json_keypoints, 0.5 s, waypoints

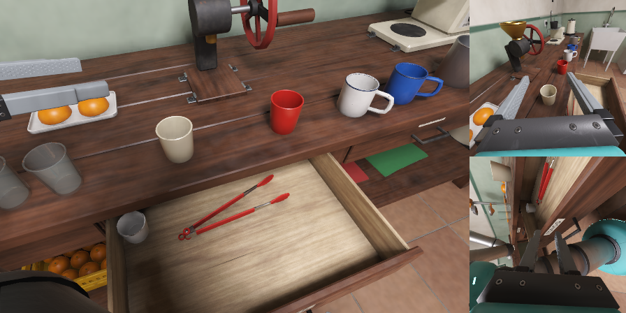R 187 -75 127, 7 87 -49, -3 -49 -87, 30. L 264 334 370, 90 -37 -25, -37 -93 5, 80. Camera 81 33 544, 60 28 -75, 42 -91 0
{"right": {"points": [178.5, -179.8, 185.4, 187.7, -63.2, 148.7, 186.1, -87.3, 105.3]}, "left": {"points": [156.7, 377.8, 399.5, 246.0, 287.5, 372.1, 282.7, 380.4, 367.5]}}

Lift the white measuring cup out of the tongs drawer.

{"right": {"points": [211.9, -142.1, 206.5, 202.9, -21.4, 182.7, 220.7, -43.4, 133.0]}, "left": {"points": [156.8, 377.8, 399.5, 246.1, 287.5, 372.0, 282.8, 380.4, 367.5]}}
